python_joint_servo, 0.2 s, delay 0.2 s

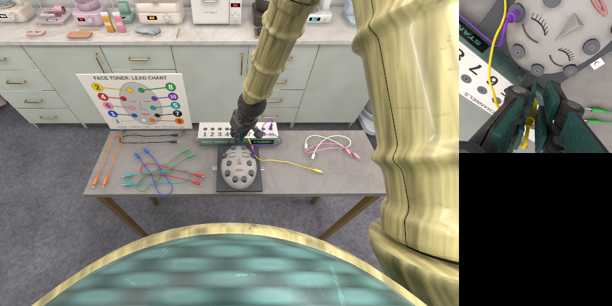R joints 131 -8 12 115 -25 2 9, 698 -31 156, 28 16 -95, -50 87 0, 11. Torso joints 788. Base. Camera 123 0 808, 60 0 -80, 0 -100 0
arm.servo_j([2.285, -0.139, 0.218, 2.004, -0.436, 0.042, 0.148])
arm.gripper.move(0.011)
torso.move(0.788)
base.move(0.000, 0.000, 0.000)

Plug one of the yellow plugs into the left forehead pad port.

arm.servo_j([2.207, -0.177, 0.187, 1.974, -0.422, 0.104, 0.148])
arm.gripper.move(0.006)
